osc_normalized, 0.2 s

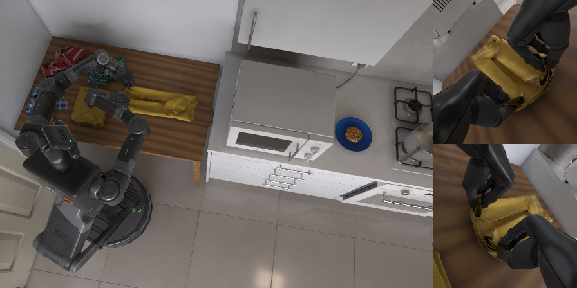R 516 95 827, 6 -4 -100, 81 -58 7, 0, tips 15 41 125, 22 54 126, 5 55 125, -13 47 122, -28 49 109. L 621 134 828, 1 -7 -100, -7 99 -7, 0, tips 16 -42 124, 22 -54 127, 5 -52 125, -12 -47 121, -27 -49 110. Base. Camera 31 -696 2441, 32 13 -94, 49 -87 5

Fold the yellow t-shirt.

[-0.038, 0.027, 0.050, -0.001, 0.000, 0.071, 1.00, 0.000, 0.000, 0.000, 0.000, 0.000, 0.000, 0.000, 0.000, 0.000, 0.000, 0.000, 0.000, 0.000, 0.000, 0.000, -0.051, 0.057, 0.059, 0.000, 0.001, 0.069, 1.00, 0.000, 0.000, 0.000, 0.000, 0.000, 0.000, 0.000, 0.000, 0.000, 0.000, 0.000, 0.000, 0.000, 0.000, 0.000, 0.000, 0.000, 0.000]
